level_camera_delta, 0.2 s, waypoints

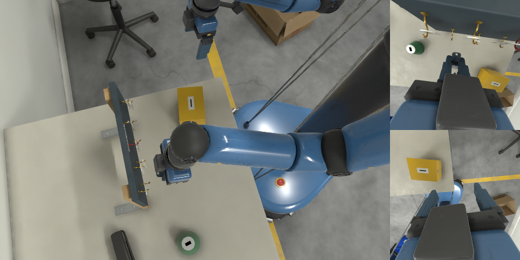R -5 785 523, -16 98 -8, -33 2 94, 89. L -78 800 152, -28 96 -7, -20 2 98, 19. Base. Camera 999, -1 95 31, 100 1 0

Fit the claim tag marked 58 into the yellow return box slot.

R495496474496484500484 L505501517493508515495 B500500500
